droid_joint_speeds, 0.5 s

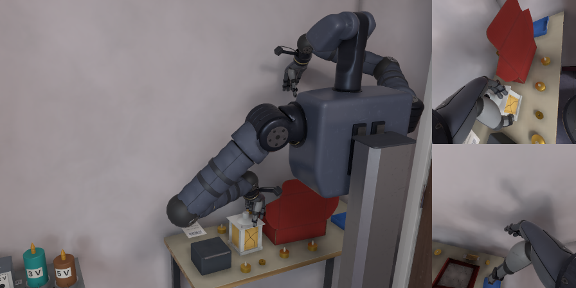R joints 106 35 -79 104 71 -100 76, 551 -124 1378, 0 0 -100, 98 -20 0, 96, tips 15 -12 123, 21 106 124, 4 106 125, -13 107 122, -28 104 102. L joints 12 45 -57 124 18 -56 26, 355 101 949, 0 1 -100, -75 66 1, 44, tips 15 -17 124, 24 -76 125, 6 -76 125, -10 -40 66, -21 -39 59. Torso joints 899. Camera -878 737 1721, 88 -34 -33, -36 -93 0

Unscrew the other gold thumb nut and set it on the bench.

[0.00, 0.00, 0.00, 0.00, 0.00, 0.00, 0.00, 0.00, 0.000, 0.000, 0.000, 0.000, 0.000, 0.000, 0.000, 0.000, 0.000, 0.000, 0.000, 0.000, 0.000, 0.000, 0.000, 0.96, 0.01, -0.46, -0.61, 2.02, 0.03, -2.36, 0.54, 0.000, 0.000, 0.000, 0.000, 0.000, 0.000, 0.000, 0.000, 0.000, 0.000, 0.000, 0.000, 0.000, 0.000, 0.000, 0.000]
